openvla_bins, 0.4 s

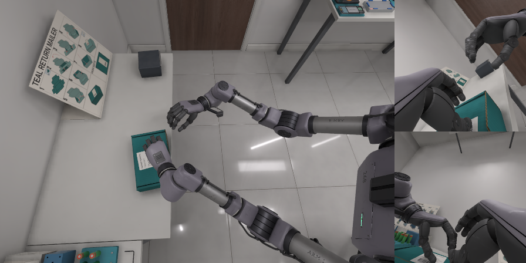R -82 -18 794, -61 78 12, -49 -26 -83, 33, tips 15 23 124, 23 70 125, 5 70 125, -13 71 121, -33 71 110. L -157 59 809, -29 -14 95, 36 90 24, 31, tips 15 -23 124, 22 -69 125, 5 -69 125, -13 -70 121, -33 -70 109. Base. Camera 1667, 3 -40 -91

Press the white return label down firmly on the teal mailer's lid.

128 128 128 128 128 128 87 128 128 128 128 128 128 128 128 128 128 128 128 128 128 128 127 133 140 128 128 128 80 128 128 128 128 128 128 128 128 128 128 128 128 128 128 128 128 128 128
